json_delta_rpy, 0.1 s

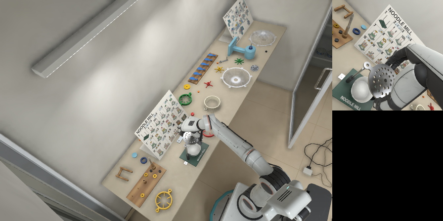R 534 -153 217, -1 -11 -99, 100 2 -1, 101, tips 21 6 177, 34 128 178, 9 128 178, -14 60 79, -31 60 72. Base. Camera 116 464 1527, 41 -44 -80, -85 -51 -16

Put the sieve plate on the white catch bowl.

{"arm": {"position": {"x": -0.3, "y": 0.1, "z": -3.7}, "grip": 0.63}}
